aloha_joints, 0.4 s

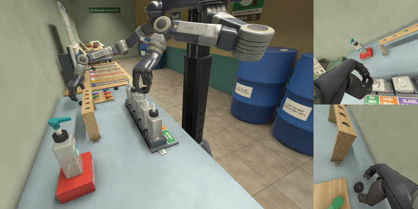R joints 46 61 -76 47 84 -50 -42, 637 -323 851, 0 0 -100, 86 51 0, 48, tips 15 15 124, 24 78 125, 6 79 125, -10 40 66, -22 39 59. L joints 55 74 -89 119 41 -86 71, 467 192 1009, 0 0 -100, -99 -17 0, 26, tips 15 -25 124, 24 -65 126, 6 -67 125, -10 -43 56, -21 -42 51. Torso joints 631. Base. Camera 759 663 1222, -53 -71 -46, -79 62 -5
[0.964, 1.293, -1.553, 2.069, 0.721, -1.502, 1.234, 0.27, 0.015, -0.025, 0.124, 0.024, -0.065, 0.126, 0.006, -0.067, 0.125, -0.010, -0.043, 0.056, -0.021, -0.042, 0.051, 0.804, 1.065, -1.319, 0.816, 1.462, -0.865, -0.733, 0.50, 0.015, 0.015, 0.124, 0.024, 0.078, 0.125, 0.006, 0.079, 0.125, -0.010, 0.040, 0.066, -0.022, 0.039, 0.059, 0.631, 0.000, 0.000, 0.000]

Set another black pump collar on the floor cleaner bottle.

[0.961, 1.269, -1.584, 2.062, 0.685, -1.488, 1.244, 0.11, 0.017, -0.042, 0.120, 0.022, -0.054, 0.123, 0.006, -0.060, 0.123, -0.010, -0.043, 0.055, -0.021, -0.041, 0.052, 0.784, 1.046, -1.309, 0.776, 1.463, -0.844, -0.758, 0.40, 0.015, 0.021, 0.124, 0.024, 0.076, 0.125, 0.006, 0.076, 0.125, -0.010, 0.040, 0.065, -0.021, 0.039, 0.059, 0.631, 0.000, 0.000, 0.000]
